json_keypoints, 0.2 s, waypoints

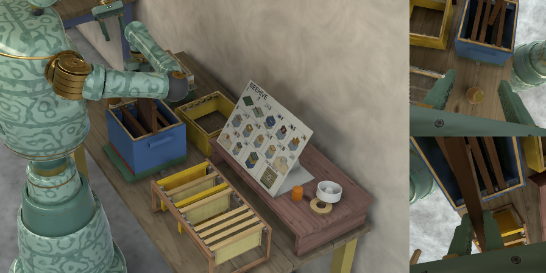R 361 -61 337, -2 -18 -98, 99 -15 1, 17. L 400 250 385, 0 -58 -82, -100 0 0, 62. Base. Camera -416 -1767 1664, 40 66 -64, 86 -51 0
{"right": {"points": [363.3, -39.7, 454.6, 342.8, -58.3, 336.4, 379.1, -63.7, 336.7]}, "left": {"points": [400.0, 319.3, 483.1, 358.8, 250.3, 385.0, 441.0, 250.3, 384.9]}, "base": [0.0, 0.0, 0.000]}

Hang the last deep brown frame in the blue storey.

{"right": {"points": [360.5, 0.5, 455.5, 350.3, -19.3, 337.1, 370.3, -19.9, 337.2]}, "left": {"points": [400.0, 319.4, 483.3, 358.9, 250.2, 385.2, 441.0, 250.3, 385.2]}, "base": [-0.1, 0.0, 0.000]}
